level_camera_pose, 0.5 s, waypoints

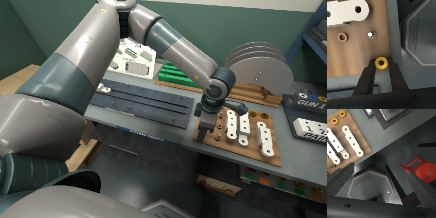R 412 200 128, 12 99 2, 52 -4 -85, 128. L 151 491 302, 1 100 0, -32 0 -95, 28. Base. Head 26 48. Camera 512, 0 74 67, 100 0 0
R603550282512599502552496415128 L538623326501600500468500405028 B500500500 E500500

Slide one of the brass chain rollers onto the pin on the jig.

L538617326500600500468500405000
